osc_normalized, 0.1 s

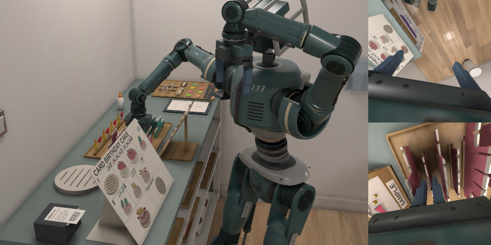R 269 -525 62, -1 0 -100, 69 -72 0, 13. L 314 161 540, 0 0 -100, 0 100 0, 110. Base. Camera 1125 1148 1001, -50 -76 -42, -84 55 -1

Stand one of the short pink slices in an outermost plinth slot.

[0.001, 0.001, -0.024, 0.000, 0.000, 0.000, 0.77, 0.000, 0.000, 0.000, 0.000, 0.000, 0.000, -1.00, 0.000, 0.000, 0.000]
